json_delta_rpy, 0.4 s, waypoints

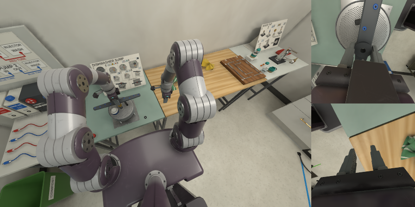R 384 -242 1020, -1 0 -100, 98 -17 -1, 37. L 469 93 1059, -1 -1 -100, -100 1 1, 42. Base. Camera 6 -25 1691, 47 -18 -86, -36 -93 0

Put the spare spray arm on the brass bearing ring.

{"right": {"position": {"x": -0.3, "y": 0.0, "z": 0.1}}, "left": {"position": {"x": -0.5, "y": 1.3, "z": -10.0}, "rotation": {"roll": -0.1, "pitch": -0.2, "yaw": -0.2}, "grip": 0.34}, "base": {"forward": -0.1, "left": 0.0, "turn_left": 0.0}}
